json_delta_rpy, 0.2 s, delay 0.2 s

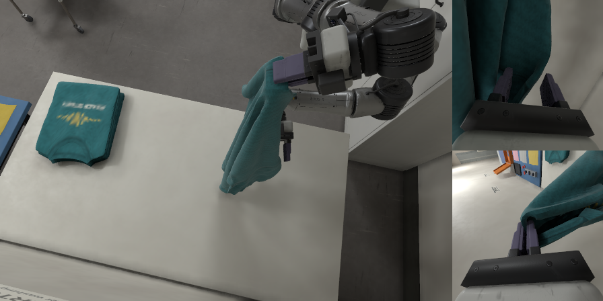R 600 -260 744, 17 -87 -47, -9 46 -88, 3. L 609 -192 371, 94 24 -24, -24 97 1, 52. Base. Camera 893 -305 1138, -34 -4 -94, -21 98 3

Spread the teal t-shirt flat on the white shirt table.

{"right": {"grip": 0.00}, "left": {"position": {"x": 8.9, "y": 2.0, "z": -0.1}, "rotation": {"roll": 0.0, "pitch": 0.0, "yaw": 0.5}, "grip": 0.49}}
